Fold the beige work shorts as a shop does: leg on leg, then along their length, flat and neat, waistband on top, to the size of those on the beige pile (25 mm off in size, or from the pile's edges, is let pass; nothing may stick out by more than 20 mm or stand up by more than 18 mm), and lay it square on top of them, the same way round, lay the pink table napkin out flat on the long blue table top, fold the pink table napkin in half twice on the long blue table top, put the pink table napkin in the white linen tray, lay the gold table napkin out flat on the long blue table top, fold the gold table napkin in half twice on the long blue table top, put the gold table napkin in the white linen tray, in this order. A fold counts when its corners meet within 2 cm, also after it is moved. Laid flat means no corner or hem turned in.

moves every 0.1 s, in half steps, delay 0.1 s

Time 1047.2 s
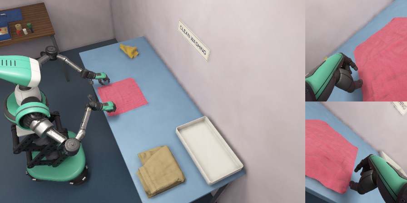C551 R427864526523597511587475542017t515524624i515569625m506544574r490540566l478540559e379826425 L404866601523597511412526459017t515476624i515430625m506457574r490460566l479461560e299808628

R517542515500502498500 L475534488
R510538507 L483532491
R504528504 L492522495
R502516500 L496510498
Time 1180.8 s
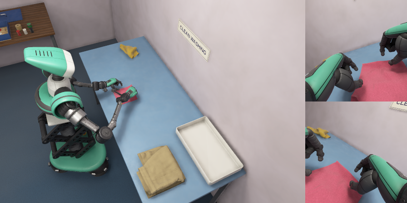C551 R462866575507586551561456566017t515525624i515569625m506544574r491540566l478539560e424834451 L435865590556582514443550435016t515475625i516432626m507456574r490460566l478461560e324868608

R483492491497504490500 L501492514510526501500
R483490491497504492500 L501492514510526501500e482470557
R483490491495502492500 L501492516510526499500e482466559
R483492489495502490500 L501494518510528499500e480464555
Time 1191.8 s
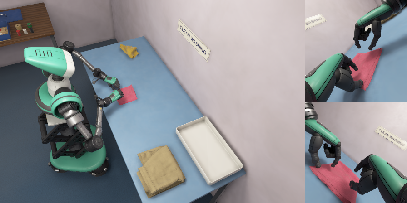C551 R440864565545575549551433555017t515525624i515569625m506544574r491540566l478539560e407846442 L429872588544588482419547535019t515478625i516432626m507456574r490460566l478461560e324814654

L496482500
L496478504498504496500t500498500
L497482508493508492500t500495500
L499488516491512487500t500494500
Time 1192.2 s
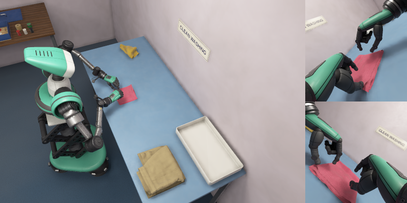C551 R440864565545575549551433555017t515525624i515569625m506544574r491540566l478539560e407846442 L428869588545587480420549535022t515481625i516432626m507456574r490460566l478461560e323813654

L499494522489514483500
L502496530489514483500
L502498534491514485500
L502498534493512486500
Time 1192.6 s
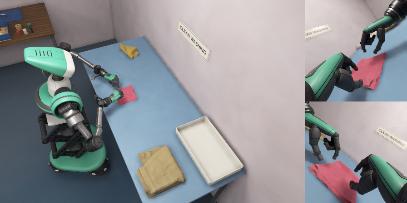C551 R440864565545575549551433555017t515525624i515569625m506544574r491540566l478539560e407846442 L428867593552580469430560539017t515476625i516431626m507456574r490460566l478461560e316817653

L504500532493510486500
L504500532491510487500
L504500532491510489500
L504500530493508490500
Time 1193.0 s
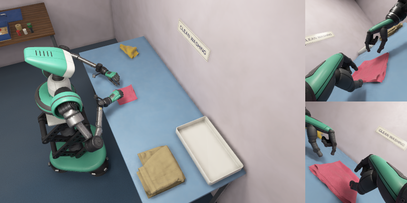C551 R440864565545575549551433555017t515525624i515569625m506544574r491540566l478539560e407846442 L429867599556573460440569540016t515476625i516431626m507456574r490460566l478461560e312823651

L504500526495506490500
L503498518495504492500
L503500512498504496500
hold
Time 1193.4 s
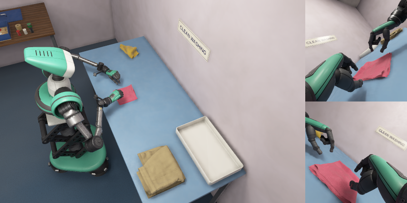C551 R440864565545575549551433555017t515525624i515569625m506544574r491540566l478539560e407846442 L430867604559568456445573540016t515476625i516431626m507456574r490460566l478461560e313825650

hold
hold
L500498496500498502500
L501500490
L503500482502496506500
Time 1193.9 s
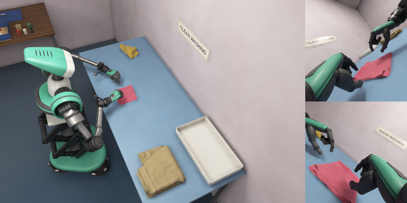C551 R440864565545575549551433555017t515525624i515569625m506544574r491540566l478539560e407846442 L430866604559568455446574540016t515476625i516431626m507456574r490460566l478461560e313825650

L504500476505494508500
L504498472507490510500
L506498468507490512500
L506498464509490513500
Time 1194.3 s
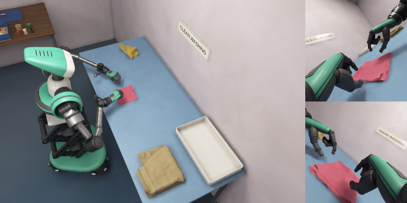C551 R440864565545575549551433555017t515525624i515569625m506544574r491540566l478539560e407846442 L431867600557572460440570540016t515476625i516431626m507456574r490460566l478461560e314824651

L508498463509488513500
L506498464509488515500
L504498464509486517500
L502498470511484517500
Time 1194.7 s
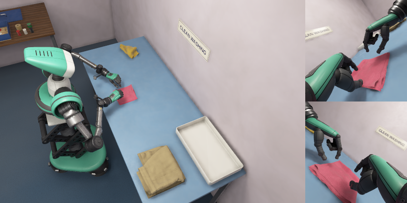C551 R440864565545575549551433555017t515525624i515569625m506544574r491540566l478539560e407846442 L432867593552580469430560538016t515476625i516431626m507456574r490460566l478461560e319818653

L499504478511486517500
L489510487509490513500
L481514491505494508500
L480516495502498504500
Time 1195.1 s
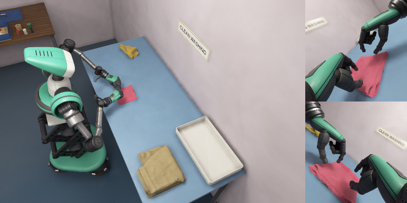C551 R440864565545575549551433555017t515525624i515569625m506544574r491540566l478539560e407846442 L432868588545587480420549535016t515475625i516431626m507456574r490460566l478461560e327809654

L484516499
L490514501
L494512498
hold
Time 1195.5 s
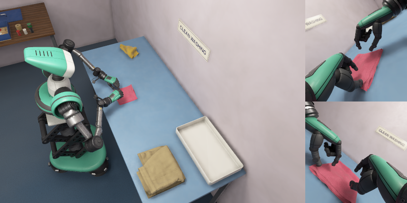C551 R440864565545575549551433555017t515525624i515569625m506544574r491540566l478539560e407846442 L428872588543588481419547535016t515475625i516431626m507456574r490460566l478461560e325811654

hold
L500500500
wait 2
L500500500
L500502500
L500504500
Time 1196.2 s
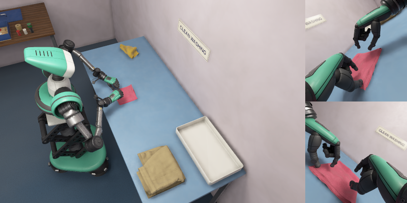C551 R440864565545575549551433555017t515525624i515569625m506544574r491540566l478539560e407846442 L428873588543588481419547535016t515475625i516431626m507456574r490460566l478461560e325812654

L500504500
L500504500t500501500
hold
Lt501502500
Lt501503500
Lt501504500
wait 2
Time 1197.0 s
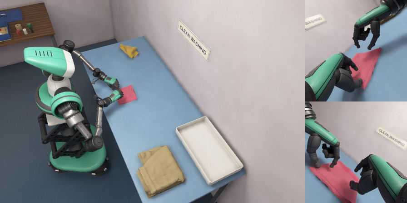C551 R440864565545575549551433555017t515525624i515569625m506544574r491540566l478539560e407846442 L428873588543588481419547535015t515474624i516431626m507456574r490460566l478461560e325812654

Lt501504501
hold
hold
L500504500t500505501
hold
hold
hold
L500502500t501506501
hold
hold
hold
hold
Lt500506501
hold
Lt500507501
hold
hold
hold
hold
hold
hold
hold
hold
Lt501507501
hold
hold
hold
Lt500508501
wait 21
Lt500508502
hold
hold
hold
hold
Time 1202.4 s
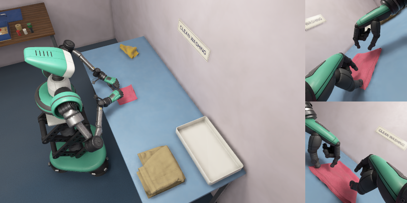C551 R440864565545575549551433555017t515525624i515569625m506544574r491540566l478539560e407846442 L428873588543588481419547535016t515475625i516431626m507456574r490460566l478461560e325812654

Lt500508500
L498504502
hold
L500502500
hold
L500504500
Lt501506500
hold
Lt501505500
hold
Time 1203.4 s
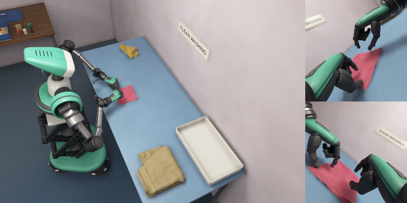C551 R440864565545575549551433555017t515525624i515569625m506544574r491540566l478539560e407846442 L428873588543588481419547535018t515477624i516431626m507456574r490460566l478461560e325812654

hold
hold
Lt500504501
hold
hold
hold
Lt500504501
hold
Lt501503501
hold
hold
hold
hold
hold
hold
L500504500
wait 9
Lt501503501
hold
hold
hold
hold
hold
Lt500504500
L500502500
hold
hold
L500504500
L500500500
L500496500
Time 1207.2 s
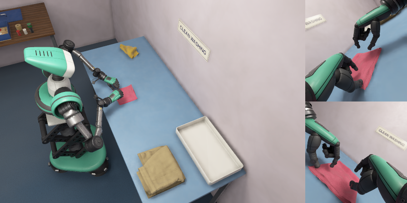C551 R440864565545575549551433555017t515525624i515569625m506544574r491540566l478539560e407846442 L428873588543588481419547535016t515475624i516431626m507456574r490460566l478461560e325812654

L500494500
L498488500
L498480500t501500500
L498478502498504494500t500498500
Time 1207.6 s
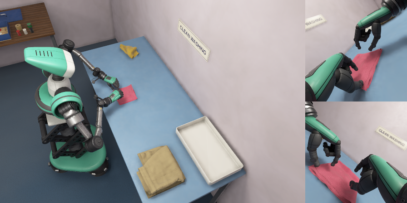C551 R440864565545575549551433555017t515525624i515569625m506544574r491540566l478539560e407846442 L428871588543588481419547535020t515479625i516431626m507456574r490460566l478461560e325811654

L501482508493508490500t500497500
L501490516491512487500
L502492524491514483500
L500498528491514483500
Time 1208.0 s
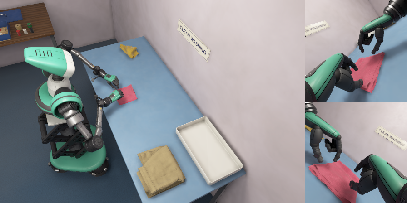C551 R440864565545575549551433555017t515525624i515569625m506544574r491540566l478539560e407846442 L428867590549583474425555537017t515476625i516431626m507456574r490460566l478461560e321812654

L500500534491512485500
L502500534491510487500
L506498534491510487500
L506498534493510486500
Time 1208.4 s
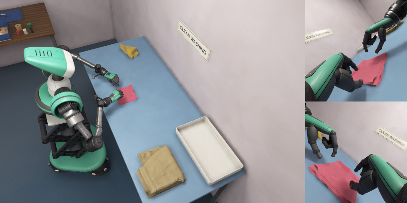C551 R440864565545575549551433555017t515525624i515569625m506544574r491540566l478539560e407846442 L429867596555576465435565540017t515476625i516431626m507456574r490460566l478461560e312823651

L506498534493508488500
L504498530493506490500
L504500524495506492500
L503500518497506492500
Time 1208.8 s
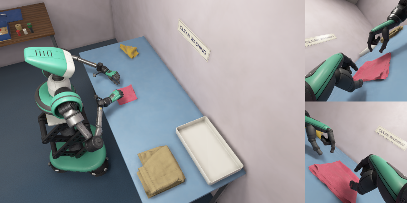C551 R440864565545575549551433555017t515525624i515569625m506544574r491540566l478539560e407846442 L430866603558570458443572540017t515476625i516431626m507456574r490460566l478461560e311828649

L503500512498504494500
L501500508
hold
hold
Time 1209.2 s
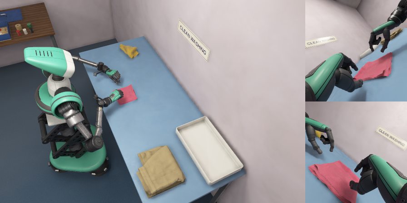C551 R440864565545575549551433555017t515525624i515569625m506544574r491540566l478539560e407846442 L430866605560567456447574540017t515476625i516431626m507456574r490460566l478461560e311830648

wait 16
R506498500500500502500 L506496498500496502500
R514494503502502506500 L512492497500492504500
R524492504505502510500 L520488499502486506500
R533492508505502514500 L528486498505482508500
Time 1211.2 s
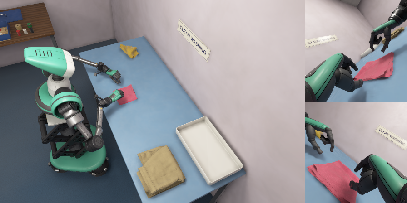C551 R441864565544575549552434554017t515525624i515569625m506544574r491540566l478539560e408846442 L432866605560568457444573539017t515476625i516431626m507456574r490460566l478461560e311829649

R541492509507502518500 L536484498505478510500
R547490513507502520500 L542482497505476512500
R551490515507504522500 L546482497505474512500
R551492517507504522500 L548484499505474512500
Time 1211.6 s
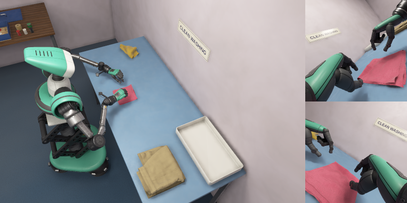C551 R449862567536578552561438550017t515525624i515569625m506544574r491540566l478539560e411844444 L439863604560573468434568532017t515476625i516431626m507456574r490460566l478461560e316825651

R551492517507502520500 L548488501505474510500
R551494517507502520500e525486520 L548488503505474510500
R551496519507504520500e526488524 L548492503503474512500e564458502
R551496521507504516500e524492529 L550494503501474512500e564466496
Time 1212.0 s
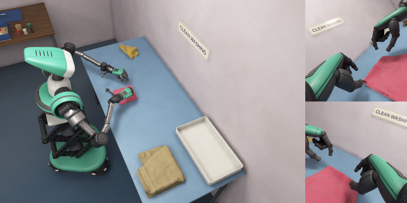C551 R459861571525579556571446546017t515525624i515569625m506544574r491540566l478539560e416842449 L449861605559579482424561520017t515476625i516431626m507456574r490460566l478461560e328816653

R552498523503504512500 L550498505493476510500e556482492
R550500525499504508500 L551500507485480509500
R550500525496504504500 L551502509480480507500
R552502525498504502500 L551502509480480505500
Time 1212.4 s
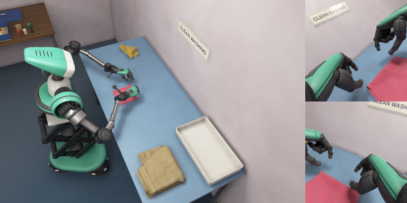C551 R470861576519580557577452542017t515525624i515569625m506544574r491540566l478539560e421841455 L459861606554583487417555504017t515476625i516431626m507456574r490460566l478461560e340812651

R554502525498506504500 L553502509480480505500
R554504525498506504500 L555502510480480507500
R556504526496504504500 L555504512480480507500
R556506526496504504500 L555508512482480507500e548500475
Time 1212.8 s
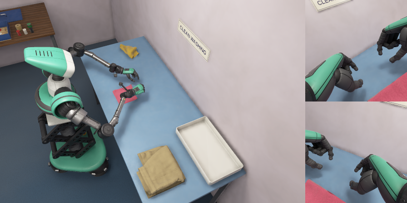C551 R481862581518582555580455540017t515525624i515569625m506544574r491540566l478539560e425840464 L471861608552583483415550484017t515476625i516431626m507456574r490460566l478461560e350814648

R552504525498504504500 L551510511482480505500e546500475
R543506521498504502500 L545506509484482505500e540502475
R533504516498504502500 L535504508488488505500e531504480
R523500513 L524500506494492502500e521502485
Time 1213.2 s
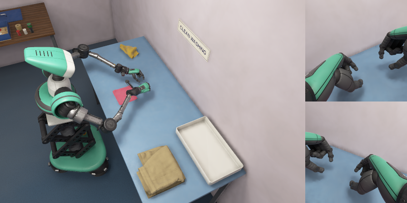C551 R492863586517583553582459539017t515525624i515569625m506544574r491540566l478539560e429837474 L481864611551584479416542466017t515476625i516431626m507456574r490460566l478461560e359814642

R512502505 L510502503498496500500e511502491
hold
L500500500
hold
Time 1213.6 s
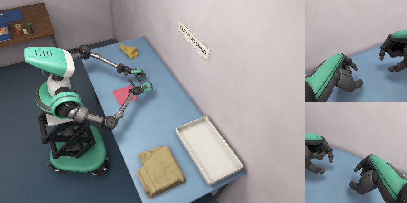C551 R496864588517584552583459539017t515525624i515569625m506544574r491540566l478539560e430836477 L485864611551584478417541462017t515476625i516431626m507456574r490460566l478461560e362814640

R500498500 B499500500
B493500500
R498498500 B480500500
B465500500
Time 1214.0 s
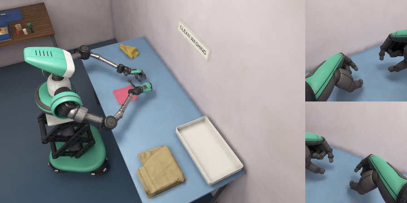C551 R495864587517584552583460539017t515525624i515569625m506544574r491540566l478539560e429836476 L484865611550584478417540462017t515476625i516431626m507456574r490460566l478461560e361814640

B452500501
B443499501
B438499501
B438499501
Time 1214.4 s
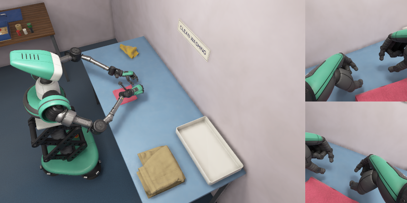C551 R475863578517584552583459539017t515525624i515569625m506544574r491540566l478539560e412836469 L464864602551583478417541462017t515476625i516431626m507456574r490460566l478461560e344814632

B441500501
B447500501
B457500501
B469500500
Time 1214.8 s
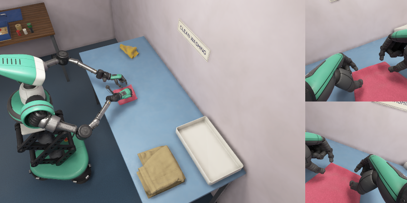C551 R453863568517583552582459539017t515525624i515569625m506544574r491540566l478539560e390836458 L442863592551583479417541462017t515476625i516431626m507456574r490460566l478461560e321814622

B484500500
hold
hold
L504504502
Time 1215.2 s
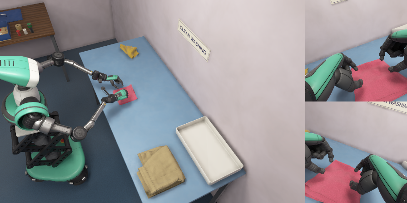C551 R447863566517583552582459539017t515525624i515569625m506544574r491540566l478539560e382836455 L436864590551583479417541462017t515476625i516431626m507456574r490460566l478461560e314814618

hold
hold
hold
hold
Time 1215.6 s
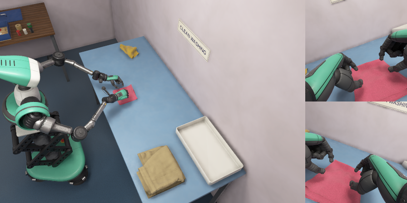C551 R448863566517583552582459539017t515525624i515569625m506544574r491540566l478539560e382836455 L437864590551583479417541462017t515476625i516431626m507456574r490460566l478461560e314814618

hold
hold
hold
R500502500 L500502500
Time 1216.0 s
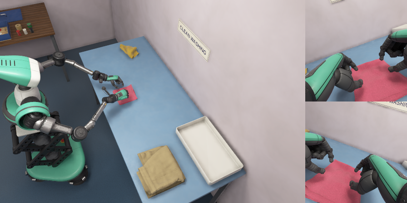C551 R448864566517584552583459539017t515525624i515569625m506544574r491540566l478539560e382836455 L437864590551583479417541462017t515476625i516431626m507456574r490460566l478461560e314814618

R502508500 L500506500
R502514500 L502512498
R502518500 L502518498
R502522500 L500522498
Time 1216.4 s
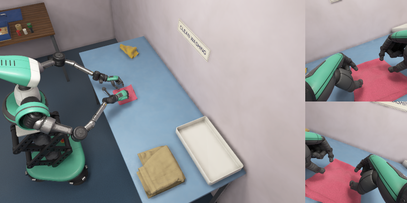C551 R448866566517584552583459539017t515525624i515569625m506544574r491540566l478539560e382837455 L437866590551583479417541461017t515476625i516431626m507456574r490460566l478461560e314815618

R502524498 L500522500
R502522500 L500520500
R500520500 L500518500
R500516500 L500514500
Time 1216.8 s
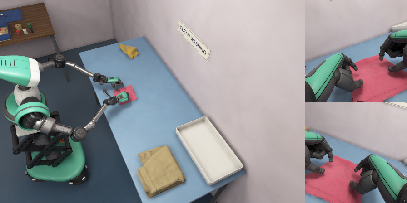C551 R449870566517584552583459539017t515525624i515569625m506544574r491540566l478539560e381839456 L437870590551583479417541462017t515476625i516431626m507456574r490460566l478461560e314818616

R500510500 L500510500
L500504500
hold
hold
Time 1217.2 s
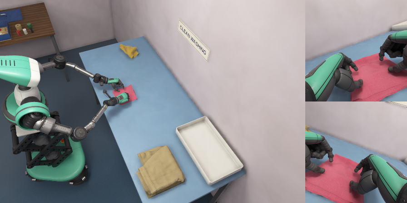C551 R449873566517584552583459539017t515525624i515569625m506544574r491540566l478539560e380840457 L437872590551583479417541462017t515476625i516431626m507456574r490460566l478461560e314820616

hold
L500500500
R500502500 L500502500
L500502498
L500502498
R498500500 L500502498
L500504498
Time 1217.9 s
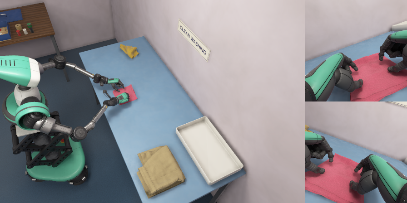C551 R449873566517584552583459539017t515525624i515569625m506544574r491540566l478539560e380840457 L437873589551583479417541462017t515476625i516431626m507456574r490460566l478461560e314820616

hold
R500502500 L500502498
hold
hold
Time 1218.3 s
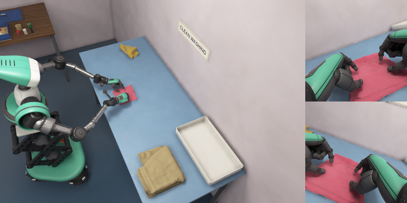C551 R449873566517584552583459539017t515525624i515569625m506544574r491540566l478539560e380840457 L437873589551583479417541462016t515475625i516431626m507456574r490460566l478461560e315821615

L500502500
Lt499501500
Lt499502500
R498500500
L500502500t499502500
R500502500
Lt499503500
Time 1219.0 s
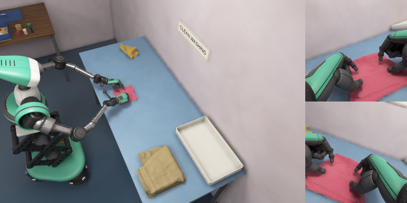C551 R448874566517584552582459539017t515525624i515569625m506544574r491540566l478539560e380840457 L437874589551583479417541462015t515474624i516431626m507456574r490460566l478461560e315821615

hold
Rt500500501
hold
R500500502
Lt499503501
Rt500499500 Lt499504501
L500502498
hold
R500502500
hold
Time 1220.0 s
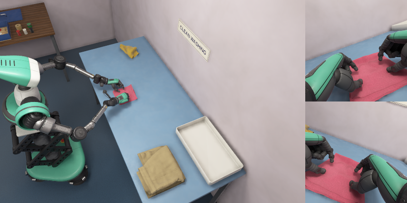C551 R448874566517584552583459539016t515525624i515569625m506544574r491540566l478539560e380840457 L437874589551583479417541462015t515474624i516431626m507456574r490460566l478461560e315821615

Lt499505501
Rt500498500
hold
L500504500
Lt499506501
Lt499506500
R500502502 L500502500
Rt500497500
Lt499506501
hold
Rt499497501
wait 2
R498502500 L498504498
R494502498 L496504496
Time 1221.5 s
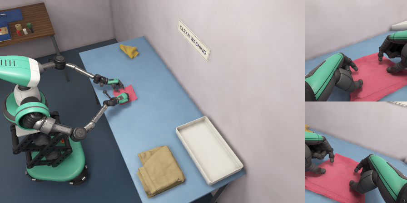C551 R448874567517584552583459539017t515525624i515569625m506544574r491540566l478539560e380840457 L437873589551583479417541462017t515476624i516431626m507456574r490460566l478461560e315821615

R490502495 L490504495
R485502491 L486502493
R481500489t499496500 L479502491t498506501
R477500487500502500500t499495500 L477502489
